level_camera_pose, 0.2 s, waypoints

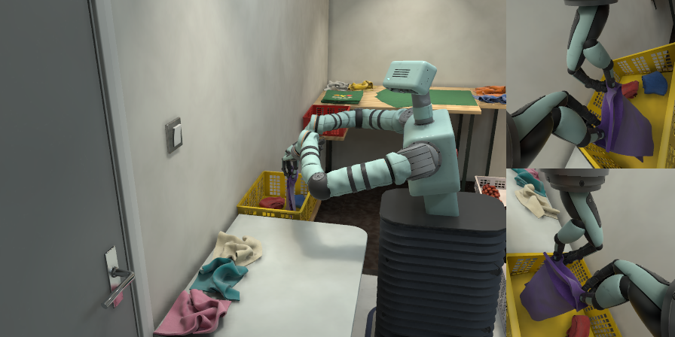R 142 732 1908, -6 100 0, -98 -6 -17, 2, tips 13 34 104, 18 48 106, 3 50 104. L 123 742 1837, -3 100 5, 71 6 -70, 1, tips 14 -25 105, 18 -40 105, 3 -38 105. Base. Camera 997, -1 36 93, 100 3 0
R536683727494600500402494483002t500500500i500500500m500500500 L531686709497600505571506430001t500500500i500500500m500500500 B500500500

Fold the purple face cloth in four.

R540682726495600500402495483000t502520491i499485493m500494498 L535685708497600504571505430000t502477492i497515493m501507496
